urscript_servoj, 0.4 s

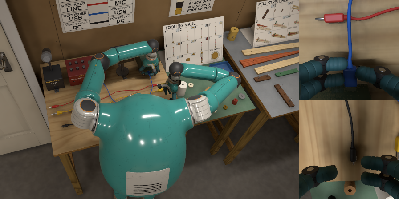R joints 60 65 -44 144 84 -101 76, 285 -193 63, -1 0 -100, 98 19 -1, 28, tips 0 -23 130, 12 22 130, -12 22 131. L joints 97 13 -71 67 82 -89 -11, 475 -105 39, 0 0 -100, -10 100 0, 10, tips 0 16 129, 12 -10 130, -12 -12 130. Torso joints 463. Base. Camera -567 132 1300, 56 -14 -82, -13 -99 8
servoj([1.0519, 1.1383, -0.7623, 2.5132, 1.4631, -1.7707, 1.3238]) # right
rq_move(199) # right
set_thumb([0.000, -0.023, 0.130]) # right
set_index([0.012, 0.022, 0.130]) # right
set_middle([-0.012, 0.022, 0.131]) # right
servoj([1.6911, 0.2245, -1.2422, 1.1742, 1.4243, -1.5553, -0.1913]) # left
rq_move(235) # left
set_thumb([0.000, 0.016, 0.129]) # left
set_index([0.012, -0.010, 0.130]) # left
set_middle([-0.012, -0.012, 0.130]) # left
set_torso([0.463])
set_base([0.000, 0.000, 0.0000])

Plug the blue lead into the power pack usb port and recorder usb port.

servoj([1.0528, 1.1379, -0.7632, 2.5131, 1.4631, -1.7705, 1.3235]) # right
set_middle([-0.012, 0.022, 0.130]) # right
servoj([1.6906, 0.2223, -1.2379, 1.1614, 1.4277, -1.5519, -0.2063]) # left
rq_move(255) # left
set_thumb([0.000, 0.012, 0.127]) # left
set_index([0.012, -0.006, 0.128]) # left
set_middle([-0.012, -0.007, 0.128]) # left
